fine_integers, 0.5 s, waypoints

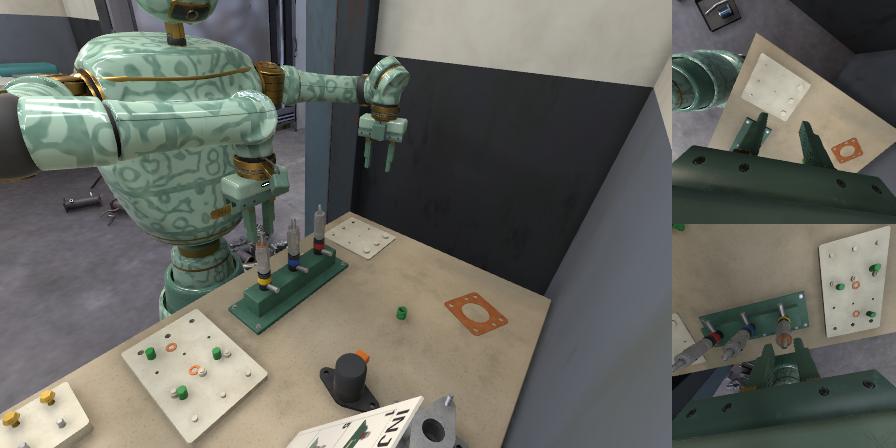R 415 -78 196, 0 0 -100, 0 -100 0, 28. L 428 307 232, 0 0 -100, 95 31 0, 45. Base. Camera 843 -406 543, -52 68 -52, 77 63 6
41526,-7832,19613,-31408,37,3,2812,42819,30663,23182,18409,25406,-37,4478,0,0,0

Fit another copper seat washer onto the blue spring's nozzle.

42986,-14379,21613,-31416,4,9,2812,42851,30716,23137,18406,25406,-37,4478,12,14,8
